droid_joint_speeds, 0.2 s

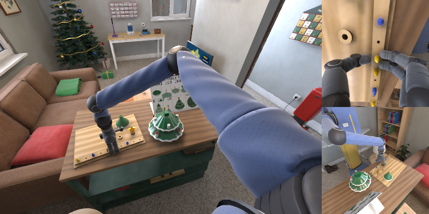R joints 91 13 -115 97 -66 -1 -8, 701 54 26, -1 0 -100, -100 -3 1, 19, tips 0 -21 159, 15 20 160, -15 20 160. Torso joints 759. Camera 137 -36 784, 70 -29 -65, -38 -92 0

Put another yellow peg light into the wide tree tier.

[0.00, 0.00, 0.00, 0.00, 0.00, 0.00, 0.00, 0.89, 0.000, 0.011, -0.002, 0.000, -0.010, -0.001, 0.000, -0.012, 0.000, 0.000]
